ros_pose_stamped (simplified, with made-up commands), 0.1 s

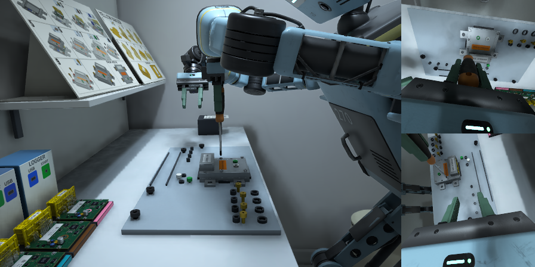R 555 -198 185, 0 66 -75, 100 1 1, 42. L 461 -45 196, 0 0 -100, 11 99 0, 33. Base. Camera 451 759 308, 8 -97 -23, -100 -7 -4
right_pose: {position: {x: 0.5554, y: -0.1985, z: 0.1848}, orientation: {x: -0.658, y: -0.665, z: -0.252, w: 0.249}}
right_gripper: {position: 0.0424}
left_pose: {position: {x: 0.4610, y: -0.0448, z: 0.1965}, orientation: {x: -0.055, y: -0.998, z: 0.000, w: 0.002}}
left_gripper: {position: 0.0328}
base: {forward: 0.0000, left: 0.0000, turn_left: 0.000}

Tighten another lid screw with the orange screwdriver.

right_pose: {position: {x: 0.5550, y: -0.1987, z: 0.1845}, orientation: {x: -0.658, y: -0.665, z: -0.252, w: 0.249}}
left_pose: {position: {x: 0.4575, y: -0.0389, z: 0.2072}, orientation: {x: 0.067, y: -0.998, z: 0.000, w: 0.002}}
left_gripper: {position: 0.0003}
base: {forward: -0.0001, left: 0.0001, turn_left: 0.000}
